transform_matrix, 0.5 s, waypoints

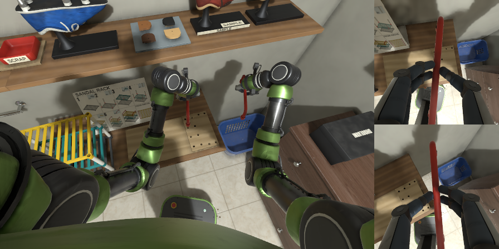R 647 -189 397, 45 -3 -89, 1 -100 4, 8, tips 0 -13 145, 12 11 146, -12 12 146. L 567 78 404, 41 7 -91, 17 -99 0, 8, tips 0 13 145, 12 -12 146, -12 -12 146. Base. Camera 99 9 984, 48 7 -87, 15 -99 0
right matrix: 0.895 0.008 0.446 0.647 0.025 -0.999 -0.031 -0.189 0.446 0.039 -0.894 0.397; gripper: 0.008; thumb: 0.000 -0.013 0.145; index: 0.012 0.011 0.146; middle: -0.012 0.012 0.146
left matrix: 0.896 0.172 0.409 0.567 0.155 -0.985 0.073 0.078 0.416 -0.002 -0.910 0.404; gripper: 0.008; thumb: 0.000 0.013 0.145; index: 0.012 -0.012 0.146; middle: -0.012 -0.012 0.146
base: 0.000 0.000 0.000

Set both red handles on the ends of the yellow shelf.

right matrix: 0.894 0.008 0.448 0.646 0.026 -0.999 -0.033 -0.186 0.447 0.041 -0.893 0.398; gripper: 0.000; thumb: 0.000 -0.002 0.140; index: 0.012 0.001 0.142; middle: -0.012 0.001 0.142
left matrix: 0.895 0.172 0.411 0.565 0.157 -0.985 0.071 0.080 0.417 0.001 -0.909 0.404; gripper: 0.000; thumb: 0.000 0.001 0.140; index: 0.012 0.000 0.141; middle: -0.012 -0.002 0.142
base: -0.042 0.071 0.080
